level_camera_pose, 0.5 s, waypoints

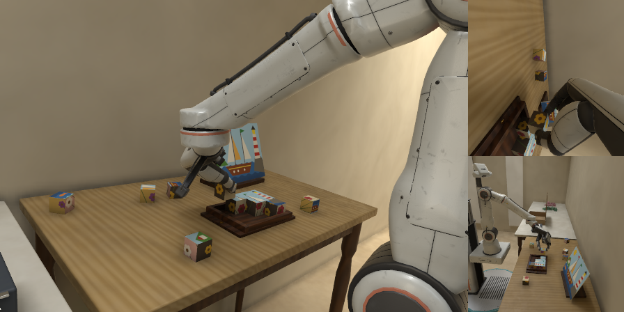R 0 253 797, 56 62 55, -70 0 72, 18, tips 21 40 176, 21 95 178, 9 64 89, -15 61 79, -31 59 72. Base. Camera 349, 2 21 98, 99 -11 0
R500563449556562555430500572018t500500500i500500500m500500500r500500500l500500500 B500500500

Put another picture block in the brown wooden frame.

R501569450556562554430500572004t501520494i503480494m500500501l501500500
